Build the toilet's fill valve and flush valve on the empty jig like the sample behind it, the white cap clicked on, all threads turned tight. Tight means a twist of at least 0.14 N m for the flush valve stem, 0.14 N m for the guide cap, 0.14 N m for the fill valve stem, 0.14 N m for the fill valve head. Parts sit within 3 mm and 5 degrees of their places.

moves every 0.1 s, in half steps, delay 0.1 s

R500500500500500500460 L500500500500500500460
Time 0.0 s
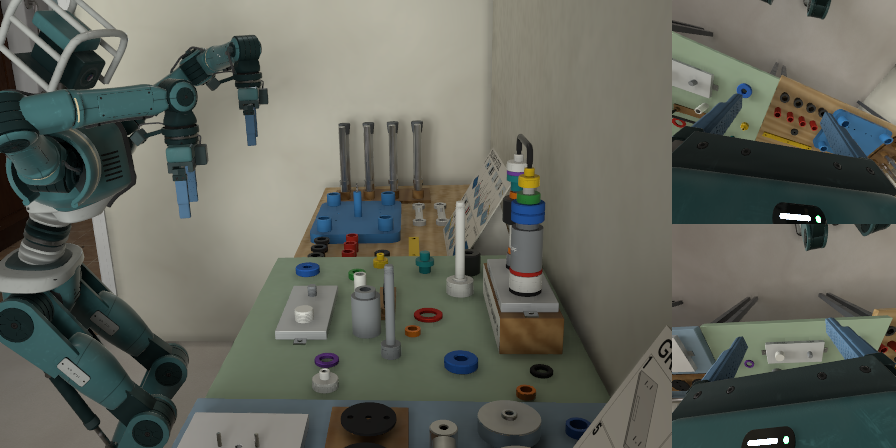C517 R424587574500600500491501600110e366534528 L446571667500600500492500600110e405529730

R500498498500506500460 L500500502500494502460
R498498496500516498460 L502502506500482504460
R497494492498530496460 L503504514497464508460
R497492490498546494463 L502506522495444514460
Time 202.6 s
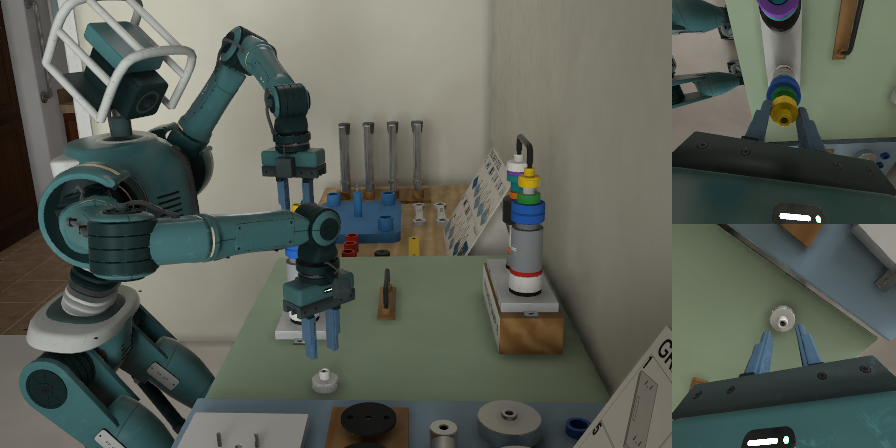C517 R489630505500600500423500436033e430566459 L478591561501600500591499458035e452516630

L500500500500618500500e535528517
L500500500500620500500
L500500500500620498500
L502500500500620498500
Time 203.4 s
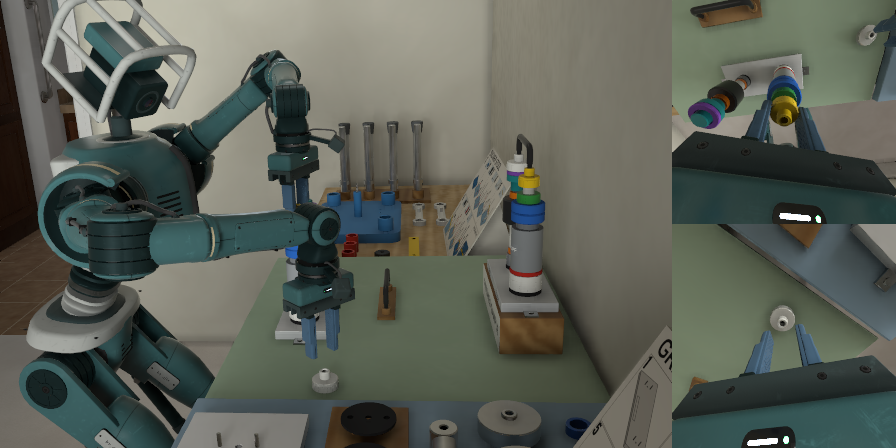C517 R489630505500600500423500436033e430566459 L478591561500600500445500417035e466530636

L500502498498620500500
L500502498500618498500
L500502498500620498500
L500502498500620500500
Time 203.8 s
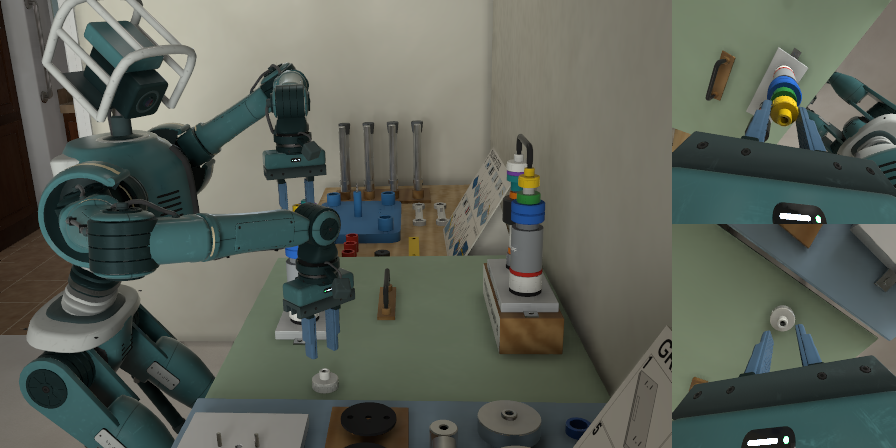C517 R489630505500600500423500436033e430566459 L478591562500600500402500479035e471537637

L500502498500620500500e512526499
L500502498498618500500
L500502498498618500500
L500502498500620500500
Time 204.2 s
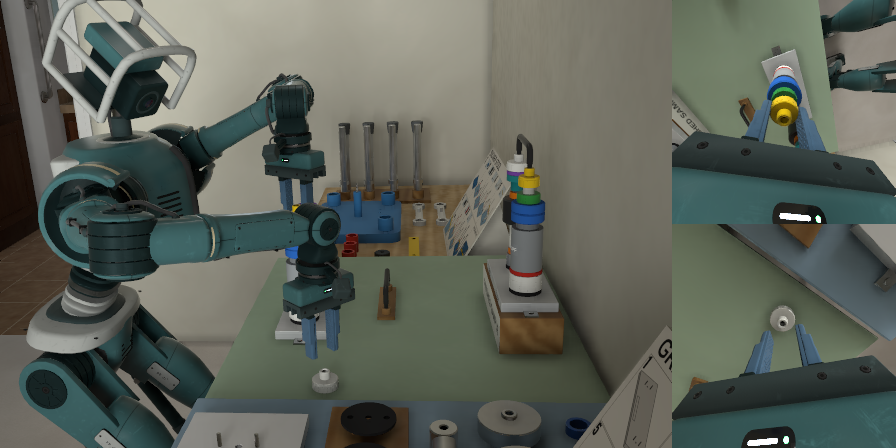C517 R489630505500600500423500436033e430566459 L478591561500600500428500569035e474543637

L498502498500622500500
L498502500500620500500e508520499
L498502500500620500500
L498502500500620500500
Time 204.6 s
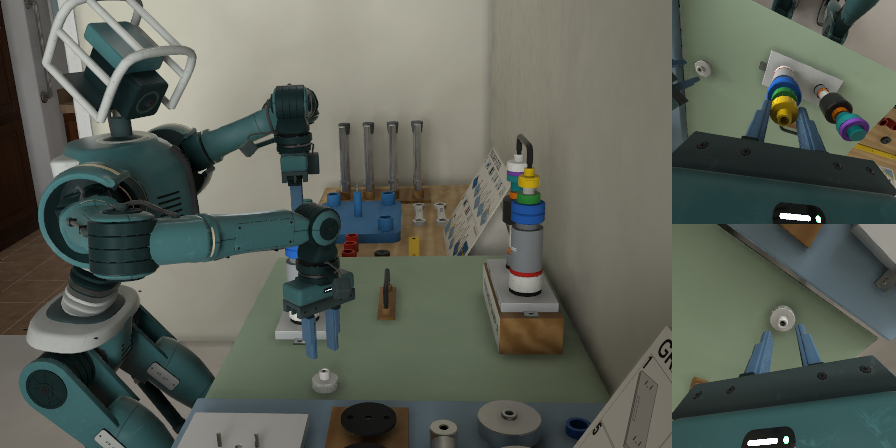C517 R489630505500600500423500436033e430566459 L478591561500600500508500600035e476549636

L500502500500620500500
L500502500500620500500
L500502500500620500500
L500502502500590500500
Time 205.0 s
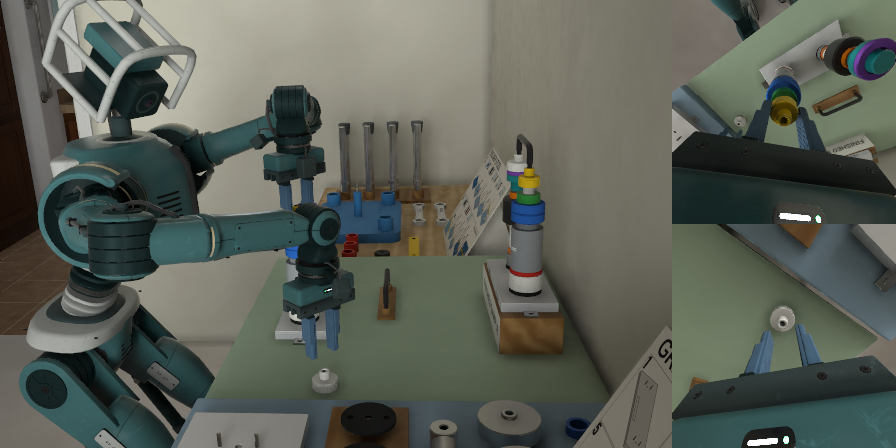C517 R489630505500600500423500436033e430566459 L478591561500600500582500557035e478554635

L500502502500542500500
hold
hold
R500500500500500500493 L500502502500498500510
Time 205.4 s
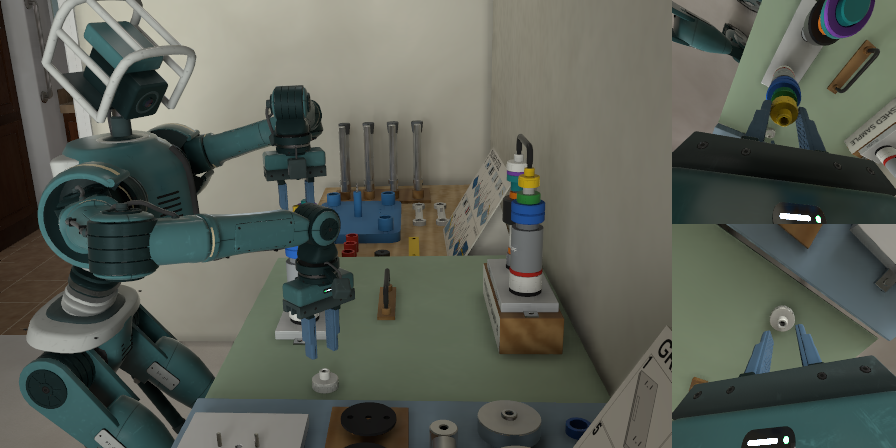C517 R489630505500600500423500436033e430566459 L478591561500600500598500520035e479556635

L500502502500498500509
hold
hold
R502502500 L500500500500490500500
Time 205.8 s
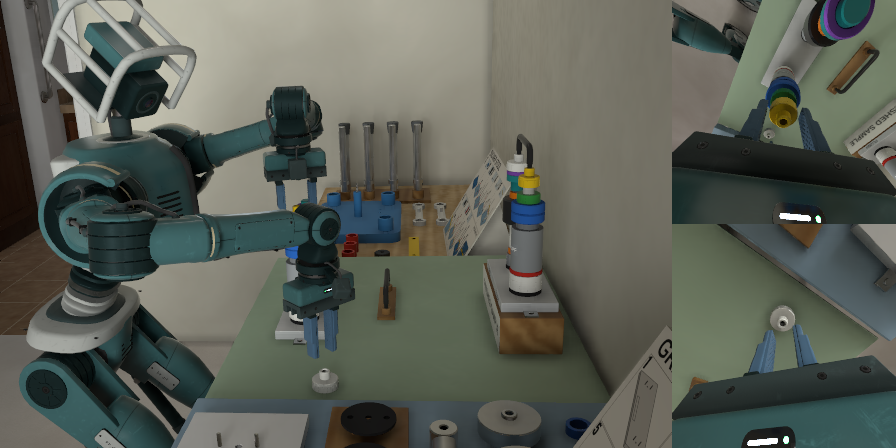C517 R489630505500600500423500436026e430566459 L478591561500600500598500521044e479556635

R502512500 L500500500500452500500e496484504
R502524502 L500500500500412500500
R502540502 L500500498500392500500
R502548502 L500500500500390500500
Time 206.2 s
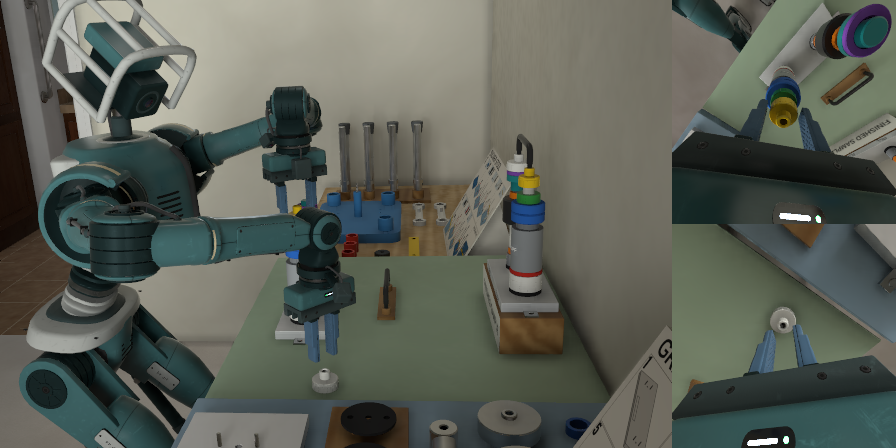C517 R489633505500600500423500436026e431567459 L478591561500600500586500552044e478554635

R502544500 L500500500500390500500
R500530500 L500498500500390500500
L500500500498390500500e492476505
R500504500498500498474 L500500500498390500500
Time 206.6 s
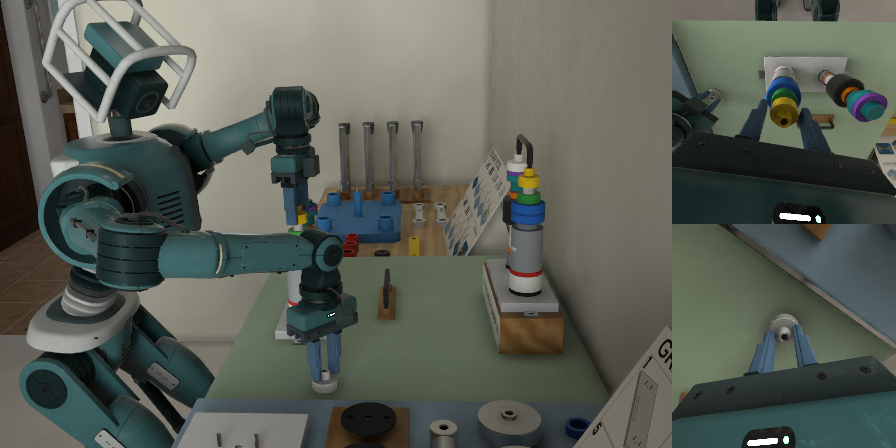C517 R490642505500600500423500436026e432570460 L478591561500600500522500597044e477550636

L500500500500390502500
R500500500500500500500 L500498500500390502500
L500500500500390500500e488472503
L500500500500390500500
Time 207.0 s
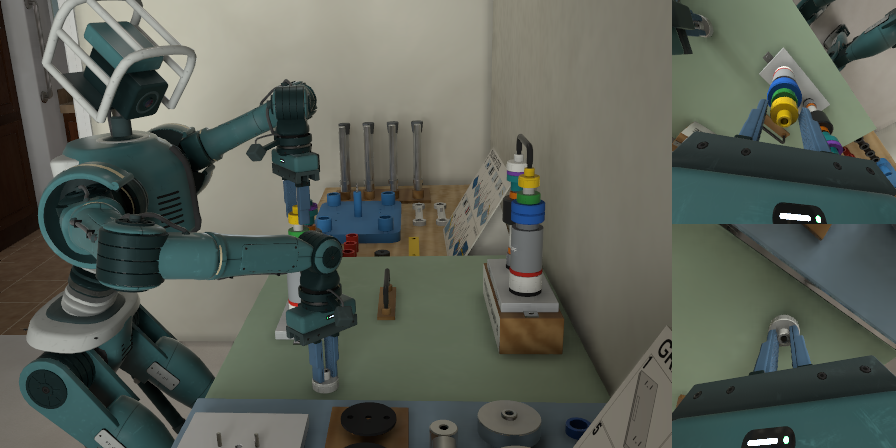C517 R490642505500600500423500436016e432570460 L478591561500600500445500583044e475545637

L500500500500390500500
L500500500500400500500
L500500500500440500500
L500500500500478500485
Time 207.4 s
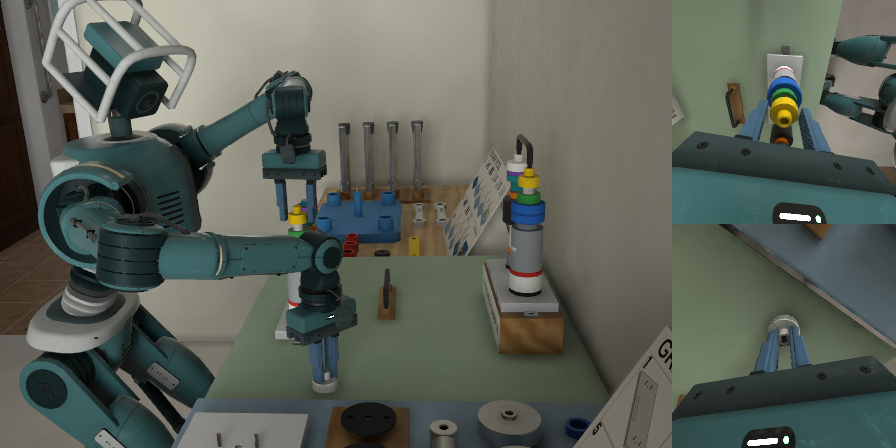C517 R490642505500600500423500436016e432570460 L478591561500600500402500520044e472540637

hold
hold
hold
hold
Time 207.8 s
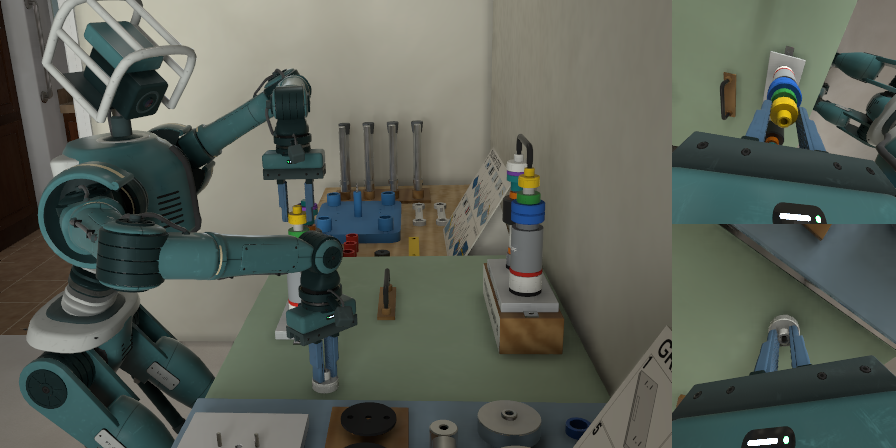C517 R490642505500600500423500436016e432570460 L478591561500600500401500510035e472539637

L500500500500502500494
L500500500500512500500
L500500500500550500500
L500500500500588500500e508516501
L500500500500606500500
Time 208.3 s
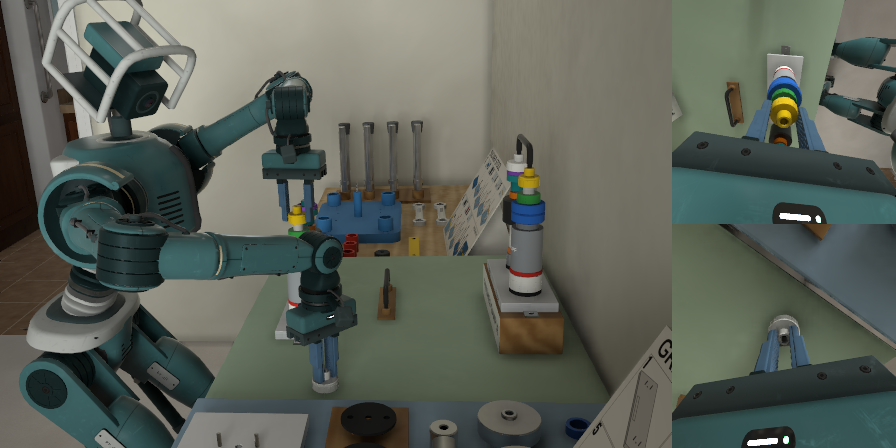C517 R490642505500600500423500436016e432570460 L478591561500600500406500535035e473540637

L500500500500610500500
L500500500500610500500
L500500500500610500500
L500500500500610500500
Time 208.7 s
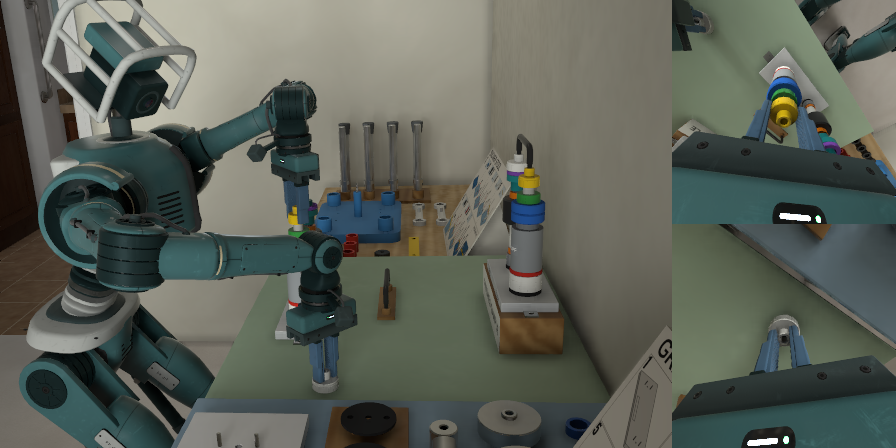C517 R490642505500600500423500436016e432570460 L478592561500600500460500592035e475546637

L500500500500610500500
L500500500500610500500e506516498
L500500500500610500500
L500500500500602500500
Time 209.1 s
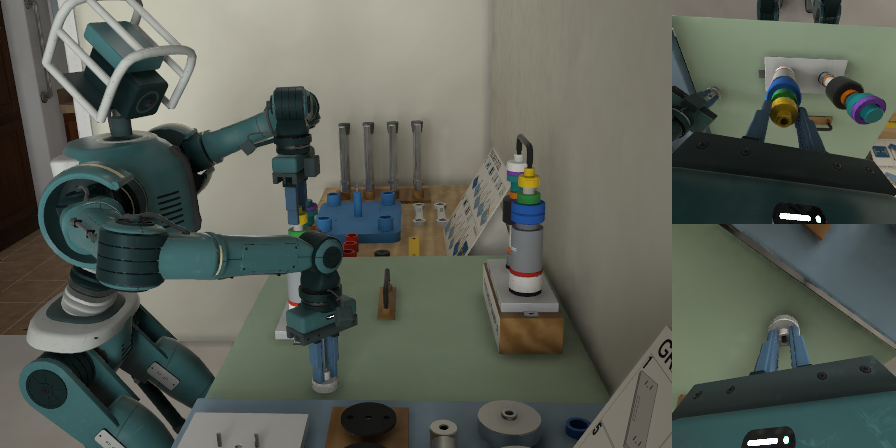C517 R490642505500600500423500436016e432570460 L478592561500600500538500593035e477550636

L500500500500592500500
L500500500500580500504
L500500500500576500500
L500502500500570500500
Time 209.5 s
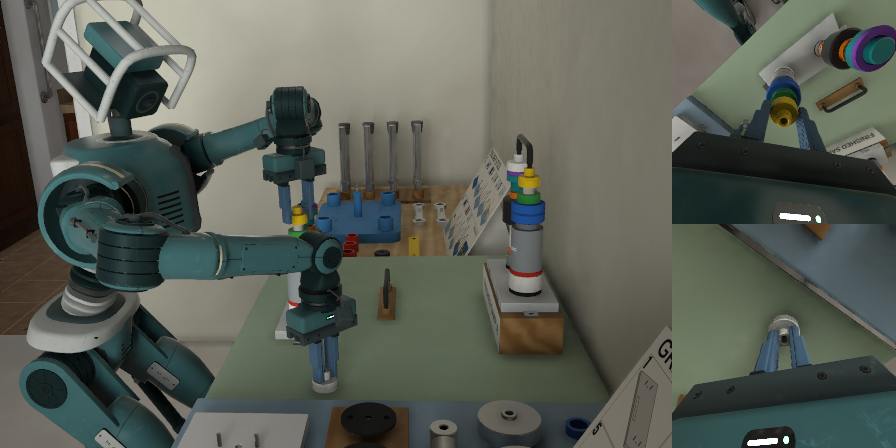C517 R490642505500600500423500436016e432570460 L478592561500600500585500552036e478554635

L500502500500560500500
L500502500500536500500
hold
hold
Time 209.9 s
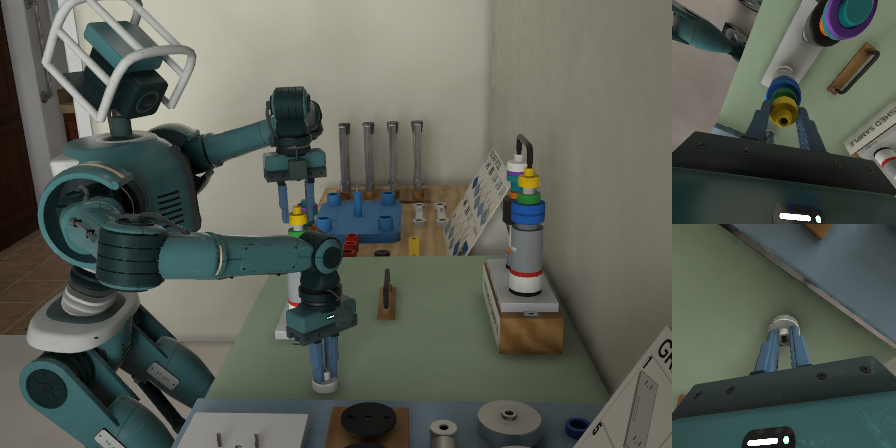C517 R490642505500600500423500436016e432570460 L478592561500600500598500522035e479556635

hold
hold
L500500502500502500517
hold
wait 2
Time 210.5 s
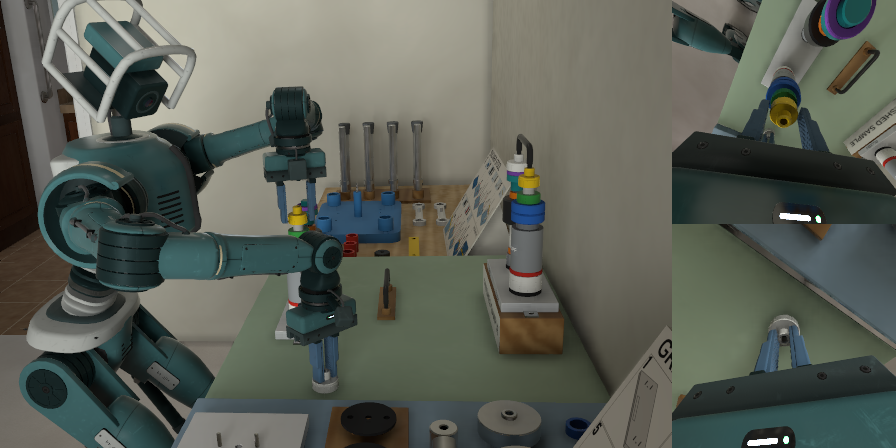C517 R490642505500600500423500436016e432570460 L478592561500600500598500520046e479556635

L500496498
L500482500
L500466500
L500456500498498500500e490470497
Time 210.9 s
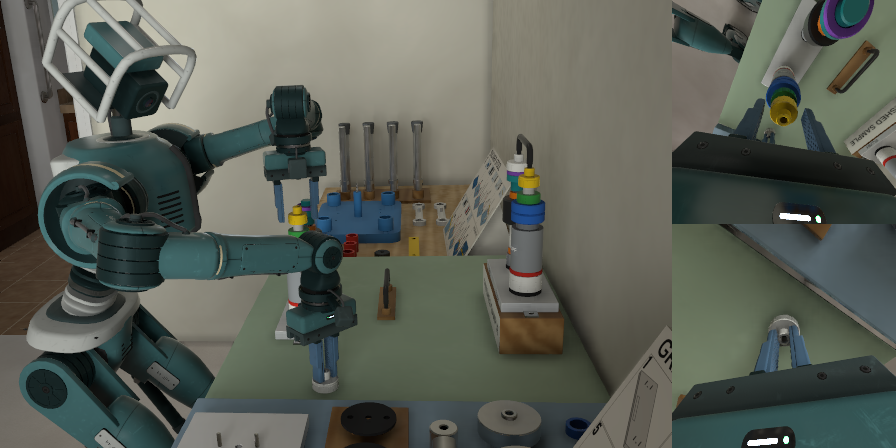C517 R490642505500600500423500436016e432570460 L478590561500600500598500520052e478555635

L502456500498492500500e486458503
L506466504496472502500e487460515
R500498500 L513476511492452501500e492472527
R500486500 L528480528488432501500e494482548
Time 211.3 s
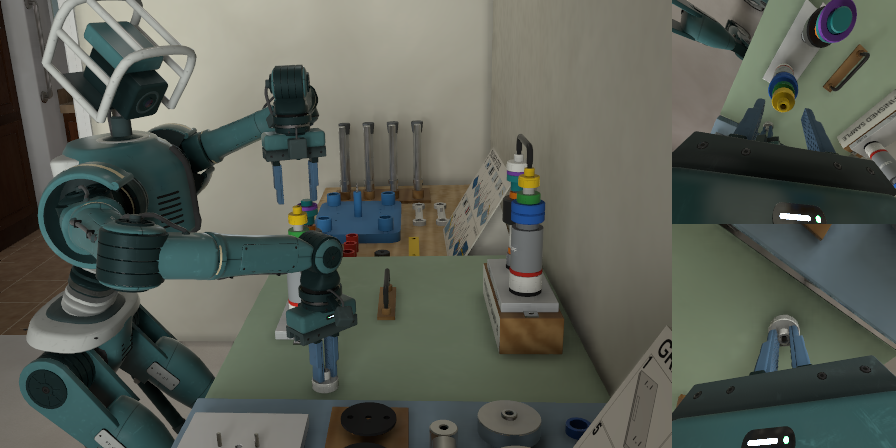C517 R490642505500600500423500436016e432570460 L478582561500600498596501529052e476548635

R500472506500498500500 L545482543488420501500
R500460522500486500500 L558490556488414503500
R505452542500476500500 L565498563490414503475
R509440571500474500500 L571508569492414501500
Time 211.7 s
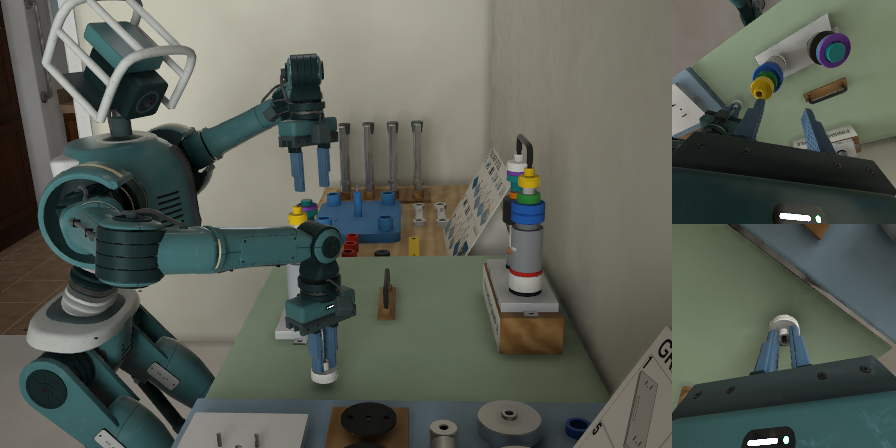C517 R490637507500600500426500433016e432568460 L487578570502599490566506575052e475546647

R511428591500476500500e551458542 L573514572494414502500
R514422601500478500500 L575522572494414504500
R518420602502482500500 L575526572492414505500
R520422602502484500500 L573532570490414503500e490512549
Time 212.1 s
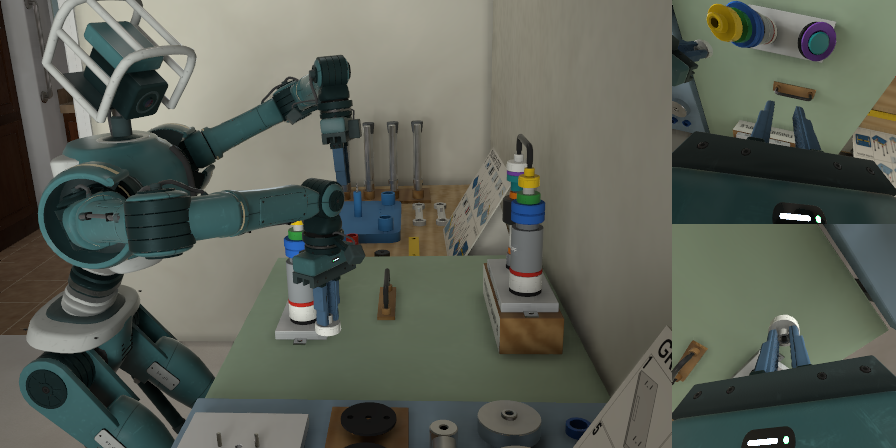C517 R492623524501600499439500421016e442561468 L502581585507599487509512599027e473548660

R519422600500484500500 L571538568490414501500
R514422601500482500500 L569542567490414501500
R510422601502480500500 L567544565490416499500
R501424600502480500500 L565544563490416497500
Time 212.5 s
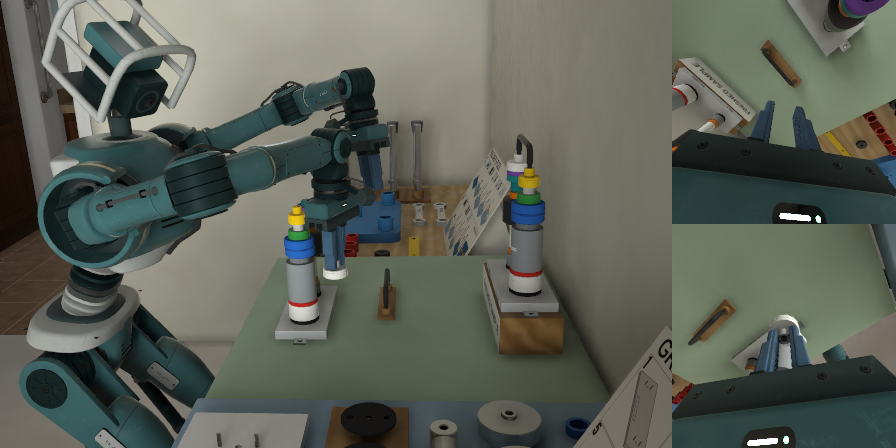C517 R495606546500600499450500414016e454552483 L518588599514598486448519583027e472551670

R486424601502476500500 L563546563490416495500
R467428598500472500500 L561548563493418491500
R451432595500468500500 L556544558495426492500e495510514
R435442585500466500500e500460558 L541534543496446494500
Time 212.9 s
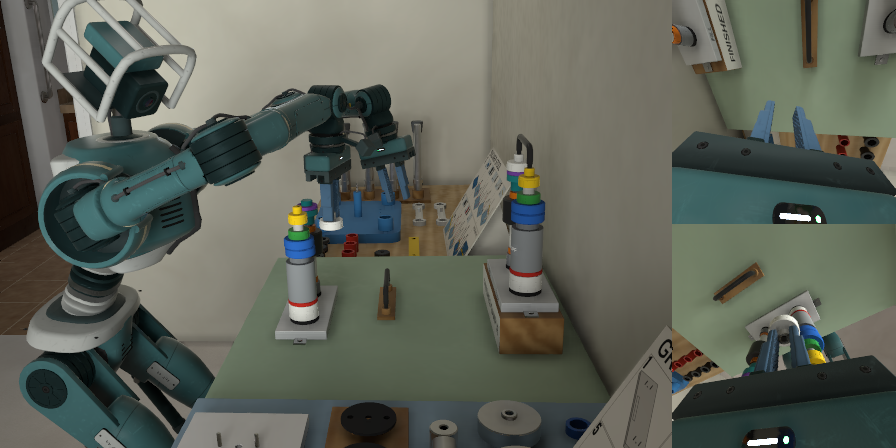C517 R492590567500600500466500406016e459544500 L532598613524597491410526536027e471556675

R431454571502468500500e495464546 L524520528498466494500
R442468550502474500500 L511510513498484496500
R462482529500484500500
R483492513 L500498498500500500500
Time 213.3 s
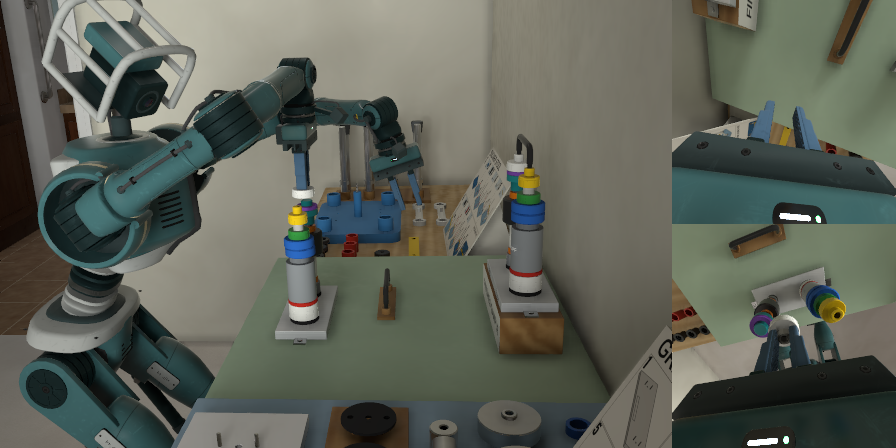C517 R479580582500600500488500401016e459537510 L538603620530595497405530509027e470557677

hold
hold
R500500500
hold
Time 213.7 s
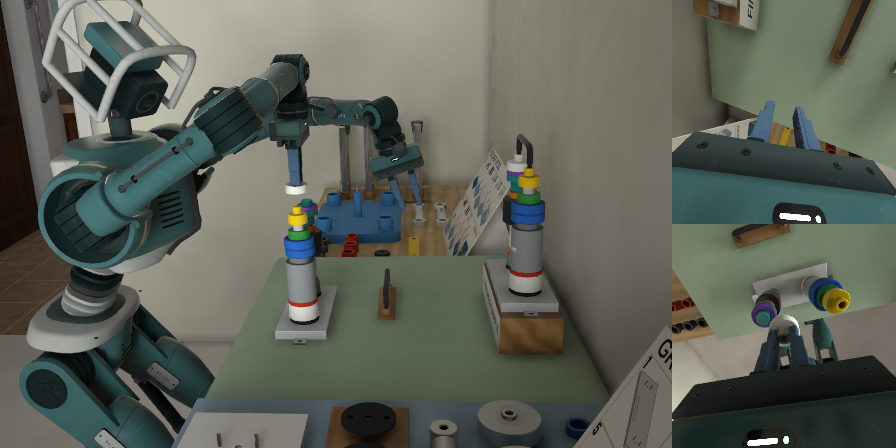C517 R476579584500600500491500400016e459536512 L538603619530595497405530509027e470557676

hold
R502500502
R509502513
R514504525
R519514536
R519522538
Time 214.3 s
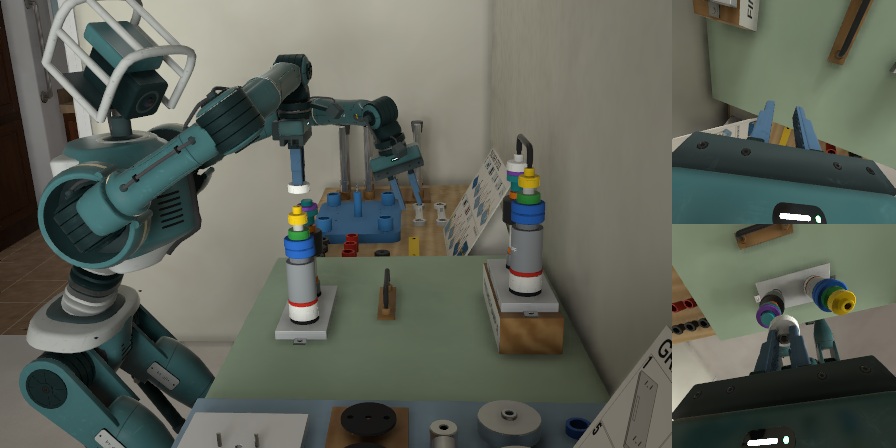C517 R478579587500600500491500400016e459536515 L538603619530595497405530509027e470557676

R514528525
R505528508
R500524500
R500520498
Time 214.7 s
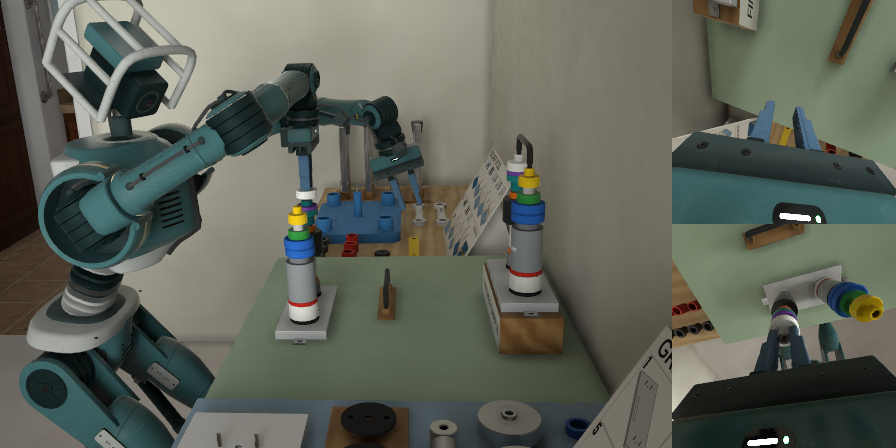C517 R481584592500600500491500400016e462539520 L538603619530595497405530509027e470557676

R500520500
R500522500
R500522498
R500530498
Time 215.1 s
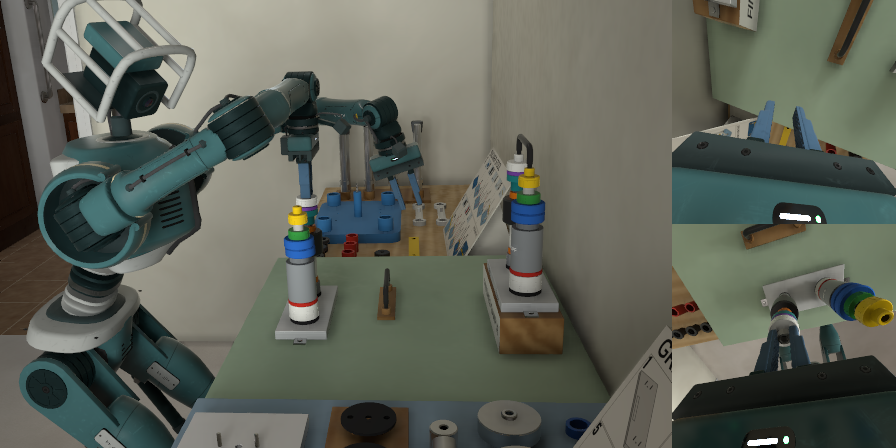C517 R481588592500600500491500400016e462540519 L538603619530595497405530509027e470557676

R500532500
R502534498
R502534498
R502534498500498502500
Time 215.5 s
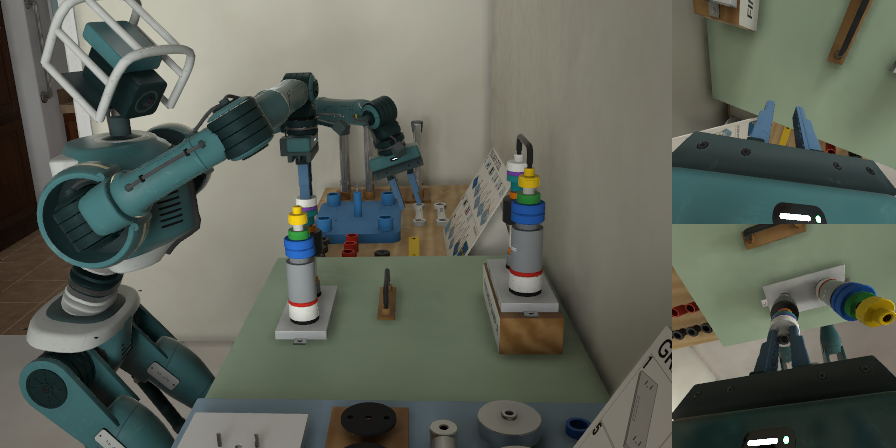C517 R480588592501600500490500400016e462540519 L538603619530595497405530509027e470557676

hold
L504502500
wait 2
R500516500
R500502500
R500498500
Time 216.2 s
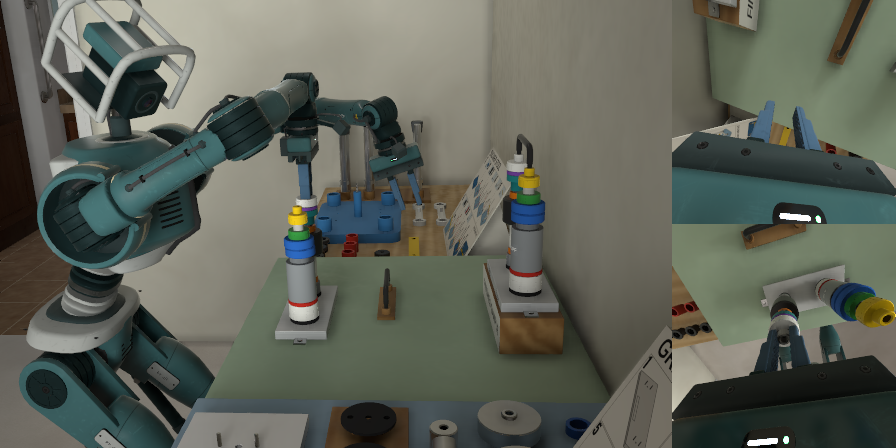C517 R480588592501600500491500400016e462540519 L538603619530595497405530509027e470557676

hold
hold
hold
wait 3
R500498500500500500516
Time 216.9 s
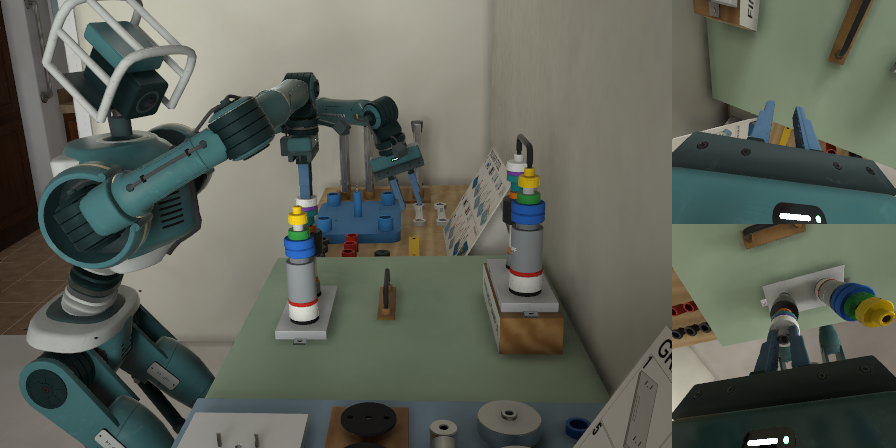C517 R480588592500600500491500400016e462540519 L538603619530595497405530509027e470557676

hold
hold
hold
hold
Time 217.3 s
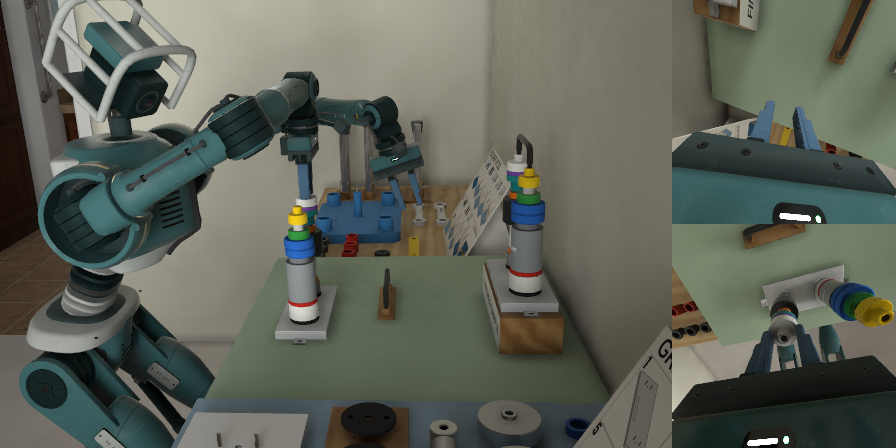C517 R480588592500600500491500400032e462540519 L538603619530595497405530509027e470557676

hold
R500492498502500500538
R500474498
R503460488500502502500 L496504494
R507458466 L491510481
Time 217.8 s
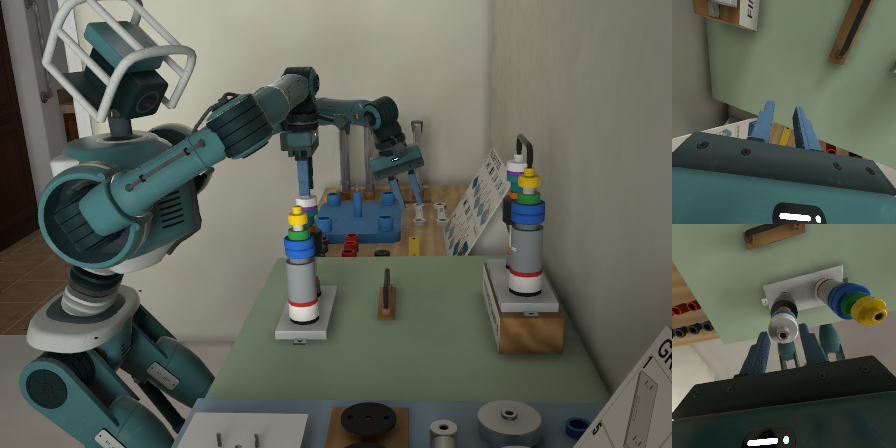C517 R481584591500600500491500400046e462539519 L538603619530595497405530509027e470557676

R517470433500504502500 L481524460
R526486400 L469536435
R525504378498500500500 L460546417
R520516371498498498500 L457552409
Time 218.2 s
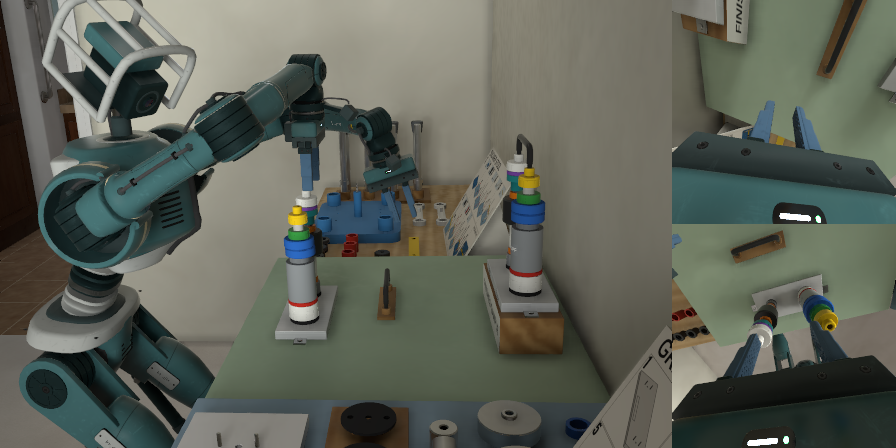C517 R484579579499600500489500401070e459538509 L534608612530595497405530509027e472558674

R514522373498496498500 L455552408
R508524372 L456550412
R501522376500498500500 L463540429
R501520380e446530416 L476526450
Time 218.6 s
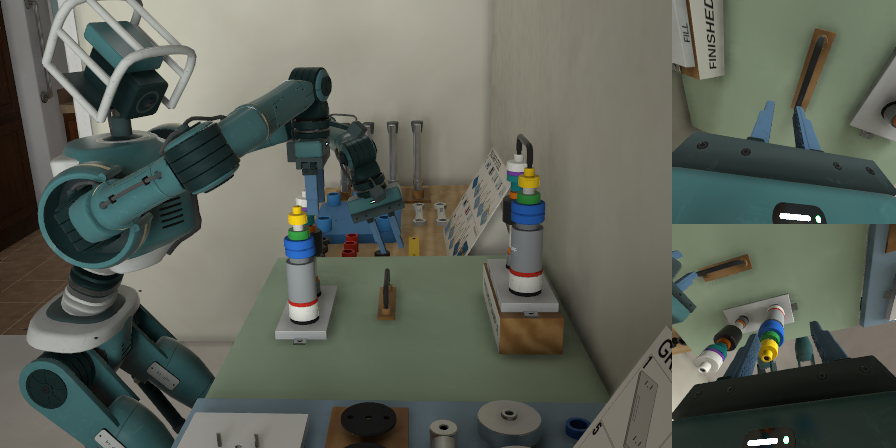C517 R487583548501600500491500400070e452544487 L524620590530595497405530509027e477561663

R501516400e451522436 L486514473
R501510432 L495506490
R499506464500500502500
R499502484
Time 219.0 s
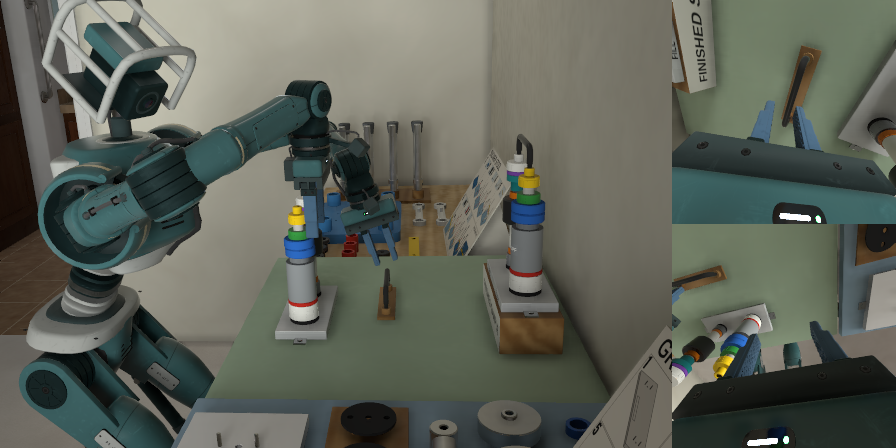C517 R488586530501600500491500400070e443550473 L521623585530595497405530509027e478562658

hold
hold
hold
hold
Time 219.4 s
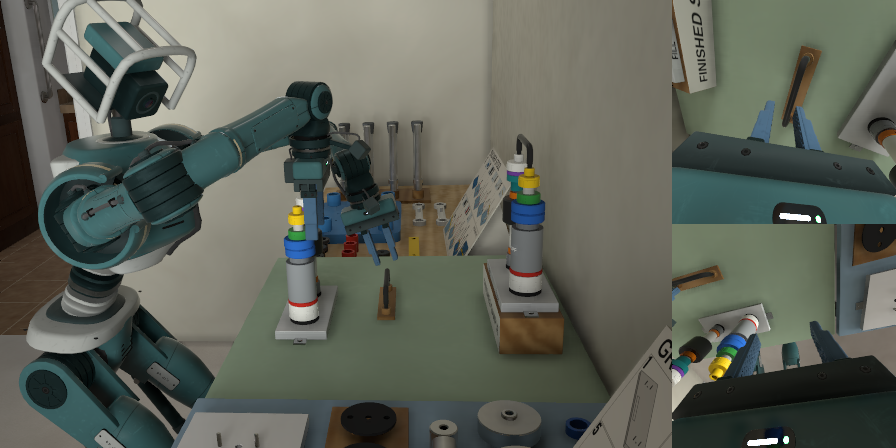C517 R488586528500600500491500400070e442551472 L521623585530595497405530509027e478562658

L500522496502500500494
L500544494502502500500e505512488
L500556494
L500550498
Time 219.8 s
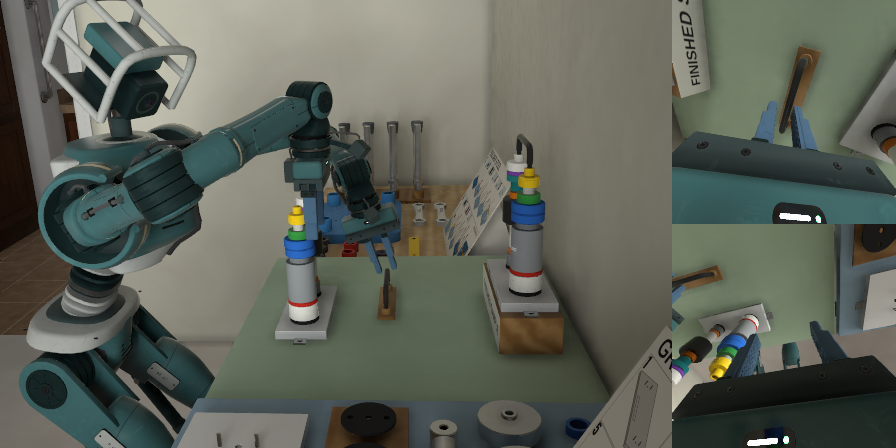C517 R488586528500600500491500400070e442550472 L521627585529596498405529509021e479564656

L500530500
L500510500500500500479
hold
hold
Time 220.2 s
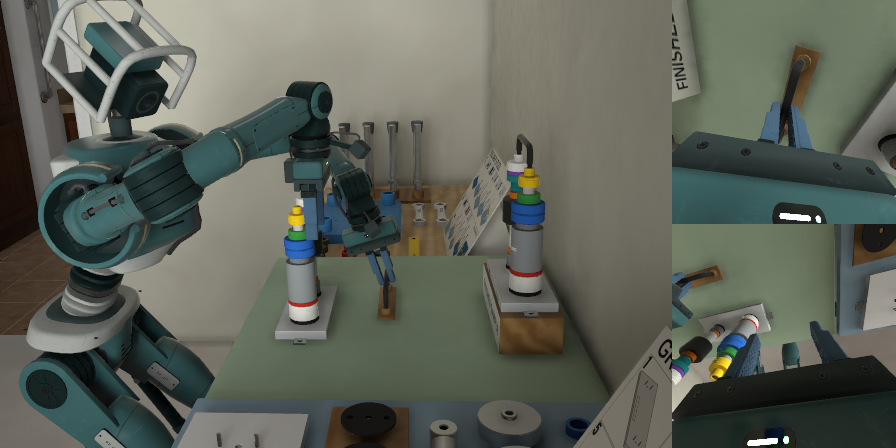C517 R488586528500600500491500400070e442550472 L521634584529596498405529510011e480567656

hold
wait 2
L500488502
L500474502
L500460500
